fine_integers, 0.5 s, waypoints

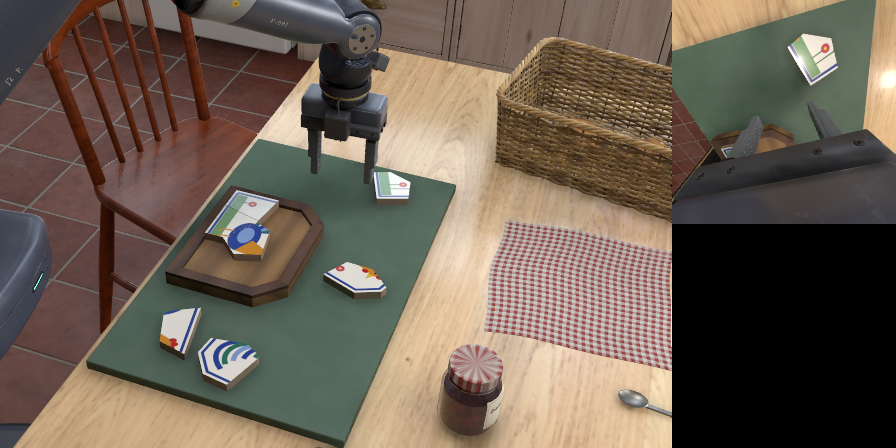R 509 380 80, 1 0 -100, 100 -9 1, 67. Base. Camera 681 -682 849, -13 77 -63, 98 19 3
50932,37983,7994,23149,21209,116,6741,0,0,0

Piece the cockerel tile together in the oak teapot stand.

57786,41895,6778,21810,22642,178,6741,-1,-8,0
